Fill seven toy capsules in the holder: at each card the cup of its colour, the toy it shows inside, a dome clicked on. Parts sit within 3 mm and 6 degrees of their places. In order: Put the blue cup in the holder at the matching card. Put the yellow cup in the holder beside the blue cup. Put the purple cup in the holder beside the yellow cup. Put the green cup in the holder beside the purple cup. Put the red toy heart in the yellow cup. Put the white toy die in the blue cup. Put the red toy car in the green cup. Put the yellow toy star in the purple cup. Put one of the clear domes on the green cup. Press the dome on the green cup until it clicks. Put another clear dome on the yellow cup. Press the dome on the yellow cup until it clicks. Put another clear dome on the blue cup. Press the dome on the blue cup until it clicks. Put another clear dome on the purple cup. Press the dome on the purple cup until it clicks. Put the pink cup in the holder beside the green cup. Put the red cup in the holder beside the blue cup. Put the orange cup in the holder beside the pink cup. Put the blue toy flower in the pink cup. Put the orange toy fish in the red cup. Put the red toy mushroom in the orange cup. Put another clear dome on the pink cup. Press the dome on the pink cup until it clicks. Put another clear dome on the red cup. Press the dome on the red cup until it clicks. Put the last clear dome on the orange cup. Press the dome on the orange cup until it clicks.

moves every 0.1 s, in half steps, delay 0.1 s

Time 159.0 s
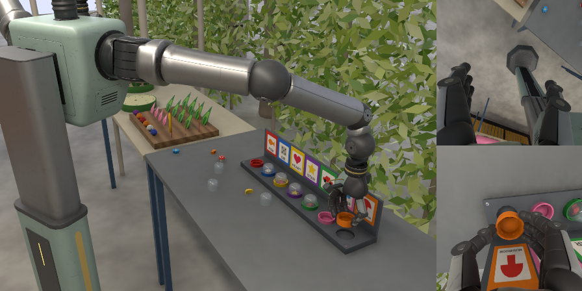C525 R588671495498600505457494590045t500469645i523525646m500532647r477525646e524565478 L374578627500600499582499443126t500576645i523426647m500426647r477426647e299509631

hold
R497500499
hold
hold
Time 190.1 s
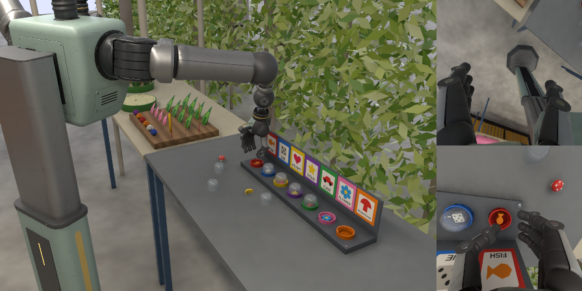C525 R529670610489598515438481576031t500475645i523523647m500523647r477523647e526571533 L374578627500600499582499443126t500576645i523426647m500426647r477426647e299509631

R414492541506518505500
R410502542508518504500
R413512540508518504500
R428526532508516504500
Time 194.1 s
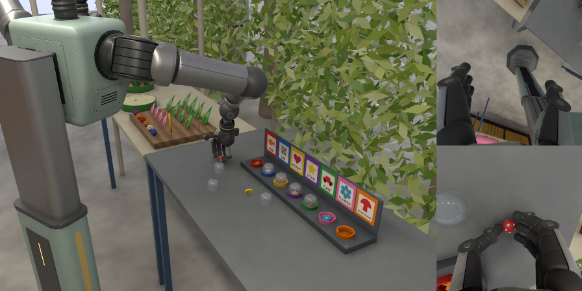C525 R498684626487596527459470586022t500479645i523515646m500519647r477515646e520584540 L374578627500600499582499443126t500576645i523426647m500426647r477426647e299509631

R501478497
R503462493
R514440481
R527428462
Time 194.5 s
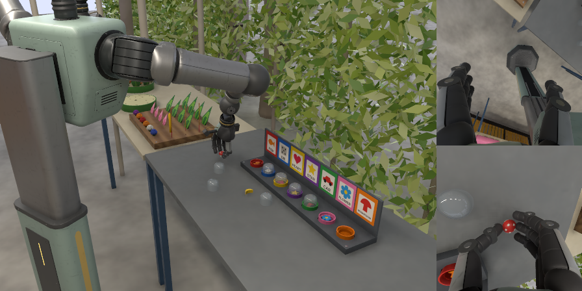C525 R499678625488596527459470586022t500479645i523515646m500519647r477515646e521582539 L374578627500600499582499443126t500576645i523426647m500426647r477426647e299509631

R541436439
R551454422
R560474414e523470412
R561488412e515474412
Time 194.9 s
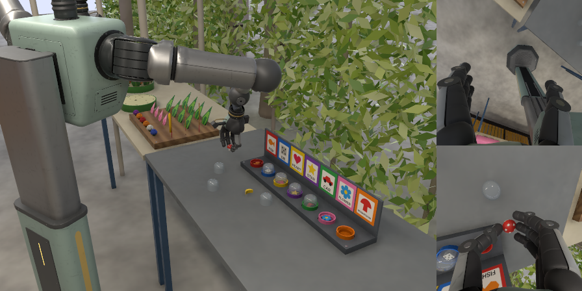C525 R509666611488595527459470586022t500479645i523515646m500519647r477515646e527574524 L374578627500600499582499443126t500576645i523426647m500426647r477426647e299509631

R561496408e509482414
R560498411e503486416
R562500410e499484421
R560500411
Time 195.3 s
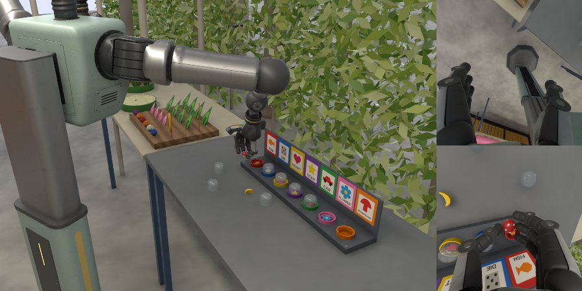C525 R522665591487595527459470586022t500479645i523515646m500519647r477515646e529570505 L374578627500600499582499443126t500576645i523426647m500426647r477426647e299509631

R561500408
R561500408
R564500408
R560500411
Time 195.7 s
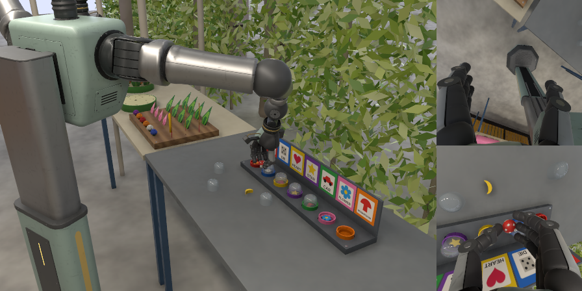C525 R536665571487595527459470586022t500479645i523515646m500519647r477515646e527566488 L374578627500600499582499443126t500576645i523426647m500426647r477426647e299509631

R559498409
R559498409
R560500411
R560500411
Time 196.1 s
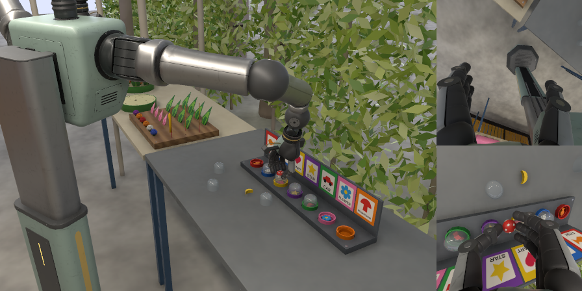C525 R549665552487595527459470586022t500479645i523515646m500519647r477515646e524564476 L374578627500600499582499443126t500576645i523426647m500426647r477426647e299509631

R561498408
R559498409
R559500412
R560500411497500499500
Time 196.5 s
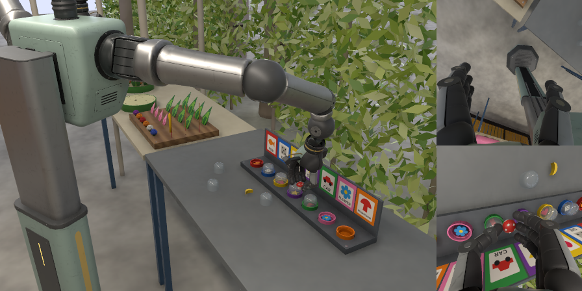C525 R563665532487595527459470586022t500479645i523515646m500519647r477515646e521562470 L374578627500600499582499443126t500576645i523426647m500426647r477426647e299508631

R559500412
R559502412
R560510411
R557516413e520518544
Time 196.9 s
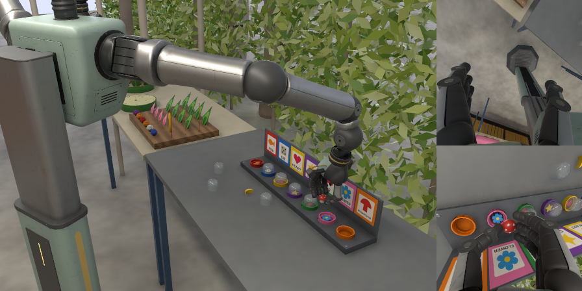C525 R577665512487596527459470586022t500479645i523515646m500519647r477515646e521563471 L374578627500600499582499443126t500576645i523426647m500426647r477426647e299509631

R550528425e520528559
R543534439e518542570
R526534460
R512524482
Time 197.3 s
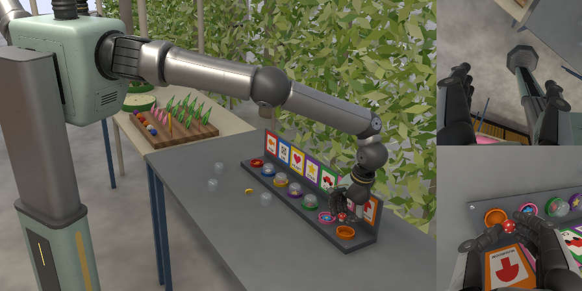C525 R587672497487595527459470586022t500479645i523515646m500519647r477515646e526570484 L374578627500600499582499443126t500576645i523426647m500426647r477426647e299509631

R502514492
hold
hold
hold
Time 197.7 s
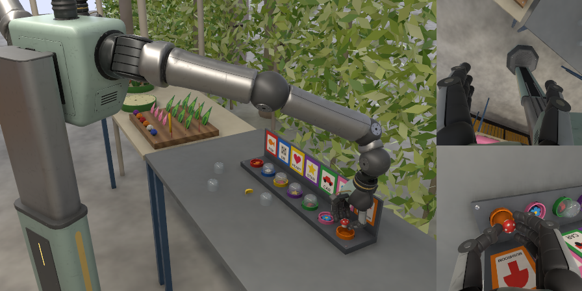C525 R588675496487596526459471586022t500479645i523515646m500519647r477515646e526574488 L374578627500600499582499443126t500576645i523426647m500426647r477426647e299508631

hold
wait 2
R497512499
R497526502
R498528501
